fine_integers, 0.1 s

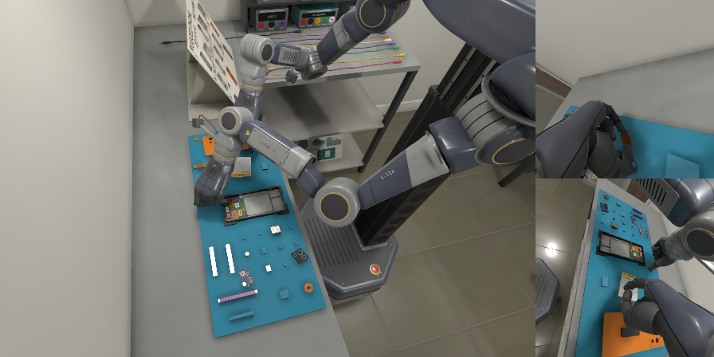R 414 -156 875, -9 -17 -98, 48 85 -19, 0, tips 33 78 94, 29 110 121, 5 40 64, -10 37 59, -22 38 55. L 569 15 823, 0 0 -100, -71 -71 0, 11, tips 18 -27 107, 17 -64 108, 6 -44 69, -10 -41 61, -22 -40 55. Base. Camera 553 447 1518, -18 -55 -82, -97 24 5
41397,-15634,87540,-7828,-29784,2912,0,3293,7776,9441,2900,11019,12107,530,4037,6391,-961,3742,5885,-2186,3761,5456,56872,1462,82254,-29008,11986,58,1149,1755,-2750,10689,1748,-6412,10837,638,-4385,6866,-1027,-4100,6061,-2150,-3995,5549,0,0,0

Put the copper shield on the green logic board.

41400,-15640,87535,-7831,-29792,2922,0,3299,7775,9481,2828,10986,12131,501,3952,6380,-962,3747,5870,-2221,3744,5531,56989,1305,82165,-28084,14038,-7,879,1730,-2893,10578,1776,-6108,10711,635,-4383,6919,-995,-4077,6092,-2109,-3942,5592,-4,-3,5
